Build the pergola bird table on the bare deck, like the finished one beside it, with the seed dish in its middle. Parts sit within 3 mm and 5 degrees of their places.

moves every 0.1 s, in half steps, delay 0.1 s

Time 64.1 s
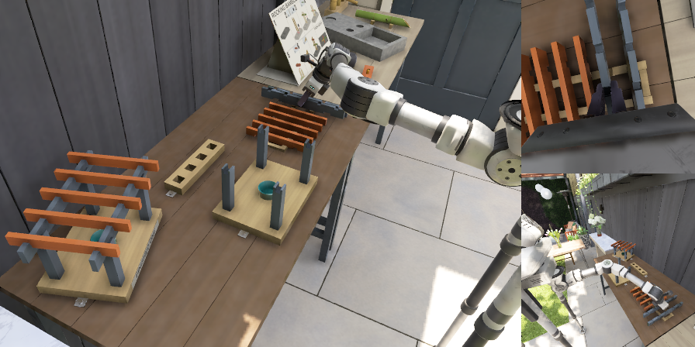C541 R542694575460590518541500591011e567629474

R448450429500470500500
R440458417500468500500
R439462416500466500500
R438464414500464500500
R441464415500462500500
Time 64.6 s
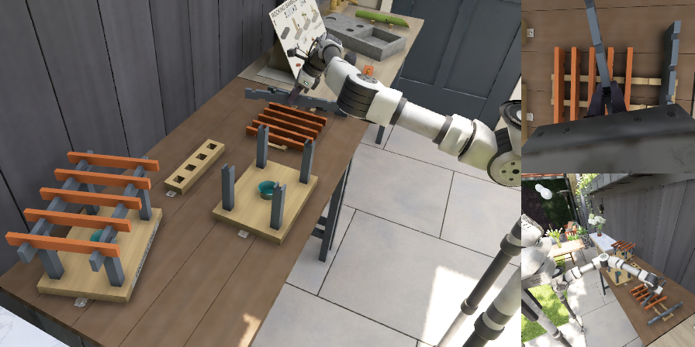C541 R528682555456590507514499599011e561621460

R446466416497462500500
R449468416497464500500
R453470418500464500500
R456468416500462500500
R461468415500462500500
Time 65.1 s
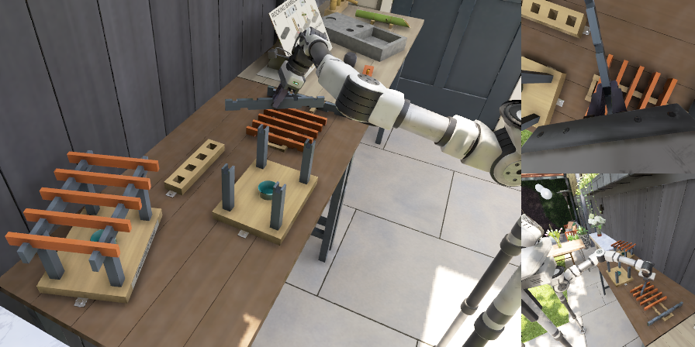C541 R514674533457590492480500598011e559616449

R463470416500462500500
R465468415500464500500
R468468412500464500500
R473468409500462500500
R476468407498462501500
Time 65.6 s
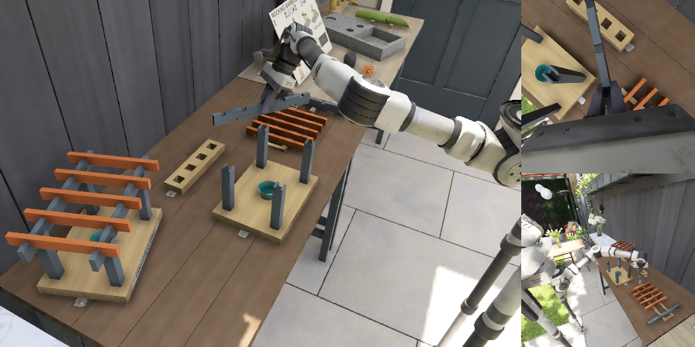C541 R505665510462590478449499586011e558611437

R477468404497462500500
R477466401500464500500
R480466397500464500500
R481468399500466500500
R482476408500468500500
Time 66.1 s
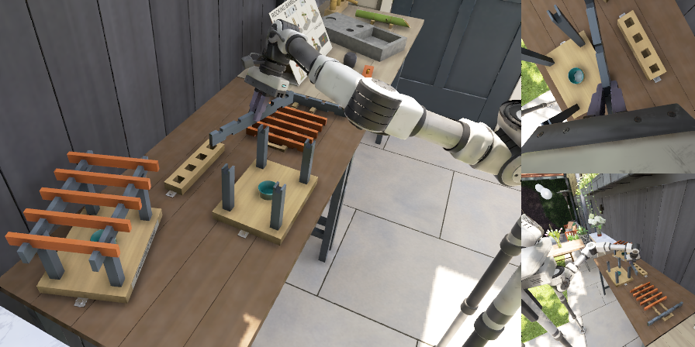C541 R499657484472590467423500564011e560606423

R483484417500472500500e505500458
R488496433499478498500
R491506452499482498500
R496518473500488500500
R498526487500494500500
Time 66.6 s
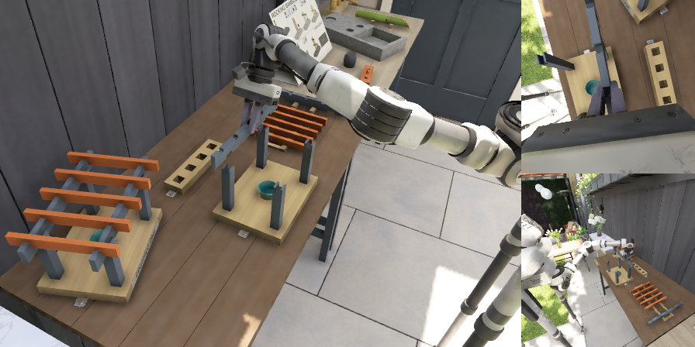C541 R496655467480590461411500546011e560607416

R499522496498498501500
R500514500
R501508502500500500500
R500504500
hold
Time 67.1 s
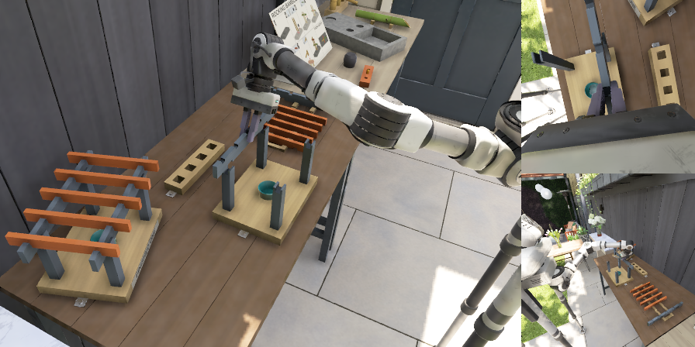C541 R496659466481590461410500544011e560608415

hold
hold
R501502502
R501506502
R501510502
R501510502
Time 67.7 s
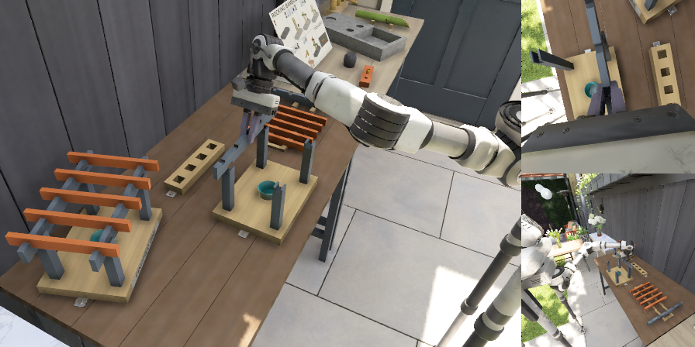C541 R496661466481590461410500544011e560609415

R500510500
R500510500
R500510500
R500508500
R500508500
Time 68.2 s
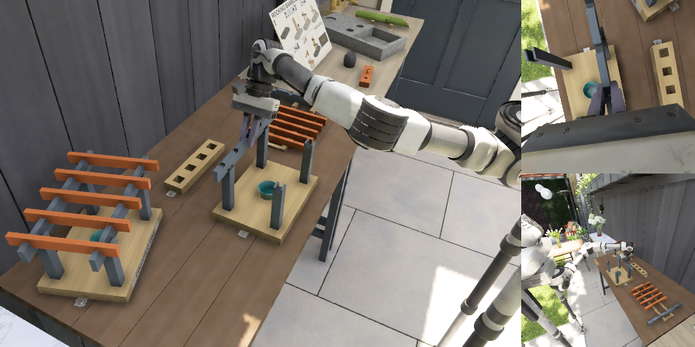C541 R496663466481590461410500545011e559610415

R500510500
R500512500
R500510500
R500510500
R500510500
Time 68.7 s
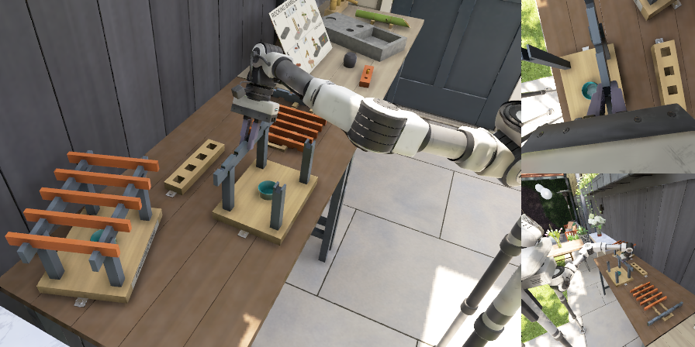C541 R496666466481590461410500544011e559611415

R500508500
R500504500
hold
hold
R500500500500500500517
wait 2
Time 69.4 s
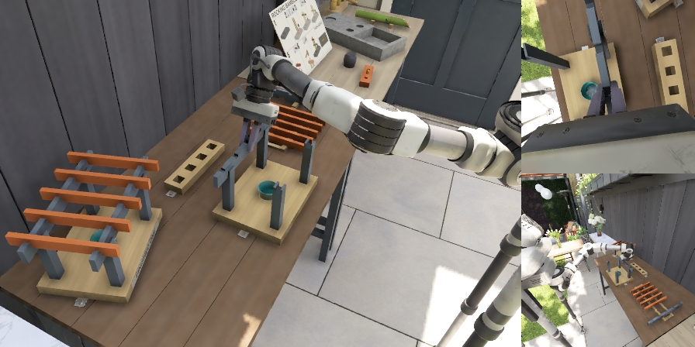C541 R496667466481590461410500544012e559612415

hold
hold
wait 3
R503482505
R505464511
R506458513500502500500
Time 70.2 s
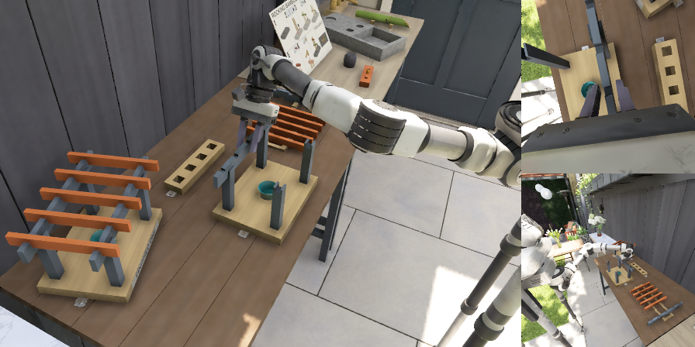C541 R496665467481590461410500544028e559610415

R506460513500504500500
R508458519500508500500
R513456532500516500500
R524466556500524500500
R536480580500532500500
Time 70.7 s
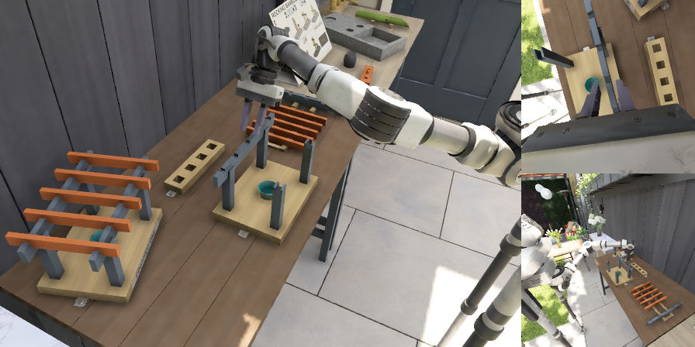C541 R499654473477590463415500552028e561605419

R542500595500536500500
R543514597500536500500
R544524598500536500500
R546528597500536500500
R546530597500538500500
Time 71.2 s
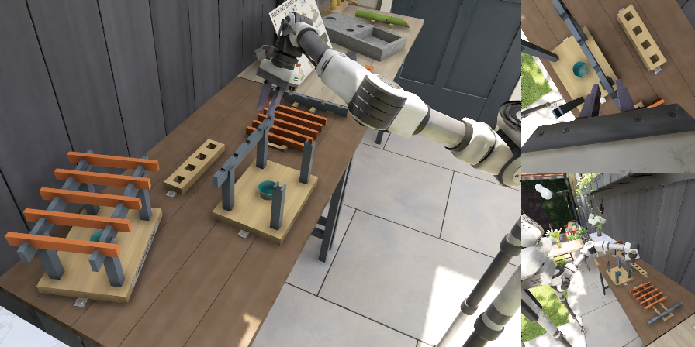C541 R510655497466590472436500577028e560605430

R546530597500538500500
R545528596500538500500
R542526595501538502500
R544526594503538500500
R545528596502538499500
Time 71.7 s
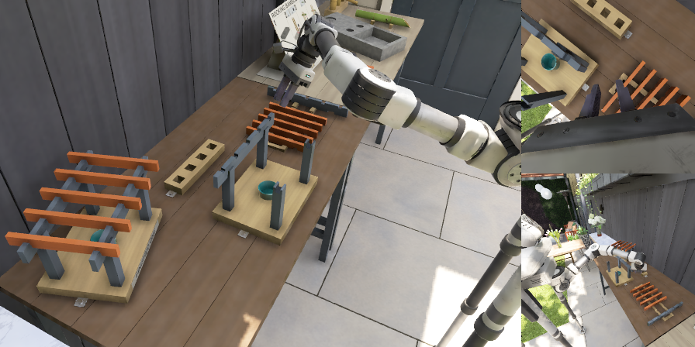C541 R522663523458590485465500594028e560609443

R545528596500538500500
R545528596500538500500
R547528596501538502500
R549528598501538502500
R547528599500536500500
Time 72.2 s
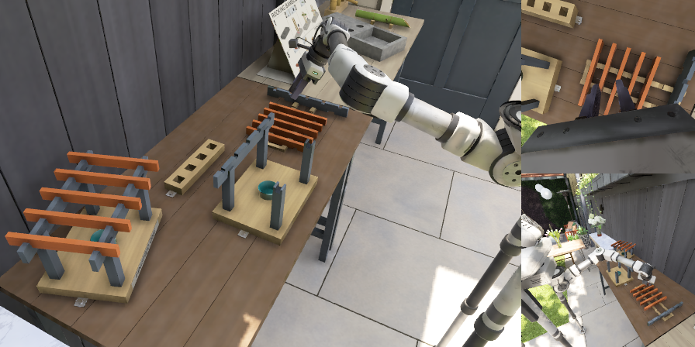C541 R534670548455589500499500600028e563615459

R547530599502536499500
R549530598502534499500
R546532594501532502500
R543532590501530502500
R536534580500526500500
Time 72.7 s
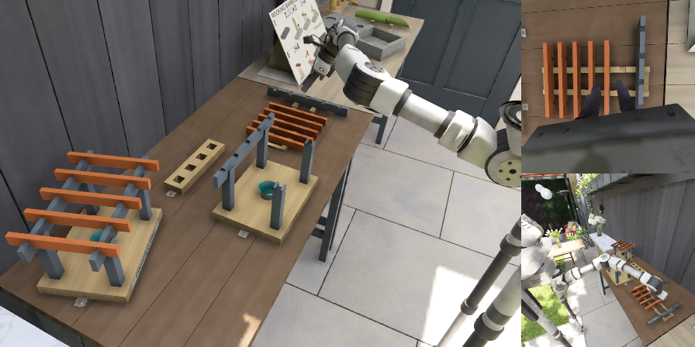C541 R546678573457589514530500595028e570622477

R525534561500520500500
R518534543501514502500
R508532526503510500500
R500532514502508499500
R496524508
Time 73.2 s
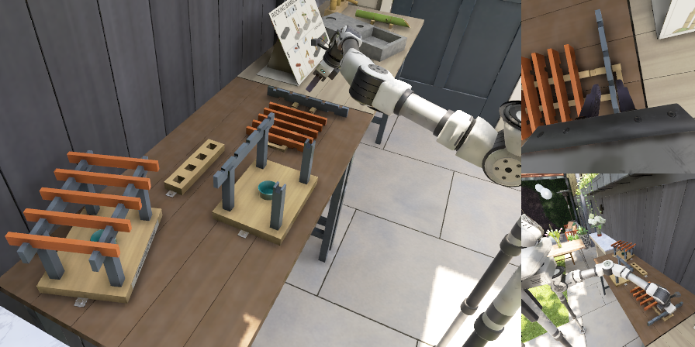C541 R552687586460589520544499590028e574628484

R498516504
hold
R499504498
hold
hold
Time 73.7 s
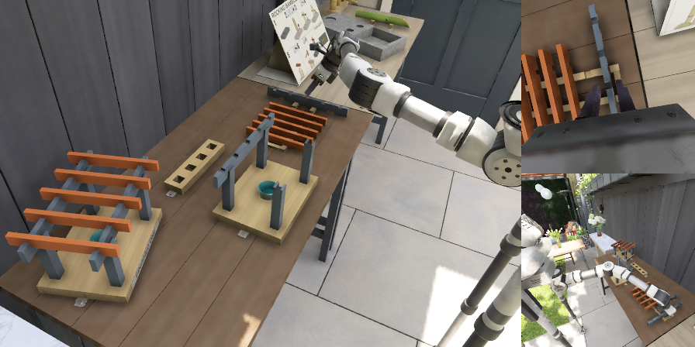C541 R551690587460589521545499589028e574630485

hold
R497512500
R494528502
R492540503
R492542503
